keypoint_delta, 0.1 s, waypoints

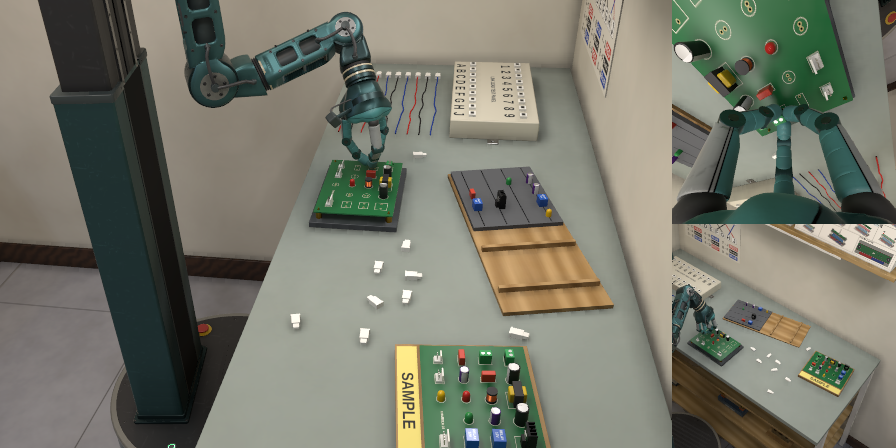R 42 660 1242, 7 100 -1, -33 4 94, 5, tips 0 -12 152, 6 4 152, -12 7 152. Base. Camera 715, -2 55 84, 100 4 0

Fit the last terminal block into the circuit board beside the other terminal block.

R500500500499501505502500495t499511494i497496498m509489493 B500500500
